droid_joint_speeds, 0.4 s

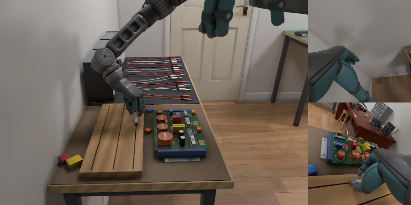R joints 43 49 -72 76 106 -76 -107, 416 -268 59, -7 2 -100, -52 85 6, 11, tips 15 28 125, 15 65 125, 6 44 74, -10 40 66. L joints 49 60 -30 135 59 -100 53, 449 242 459, 0 0 -100, -100 0 0, 96, tips 15 12 123, 21 -106 124, 4 -106 125, -13 -107 122. Torso joints 482. Base. Camera 702 497 514, -38 -81 -45, -90 43 -1

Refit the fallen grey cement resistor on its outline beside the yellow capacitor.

[-0.08, 0.08, 0.07, 0.10, -0.01, -0.02, -0.68, 0.88, 0.000, 0.000, 0.000, 0.000, 0.000, 0.000, 0.000, 0.000, 0.000, 0.000, 0.000, 0.000, 0.00, 0.00, 0.00, 0.00, 0.00, 0.00, 0.00, 0.00, 0.000, 0.000, 0.000, 0.000, 0.000, 0.000, 0.000, 0.000, 0.000, 0.000, 0.000, 0.000, 0.000, 0.000, 0.000, 0.000]
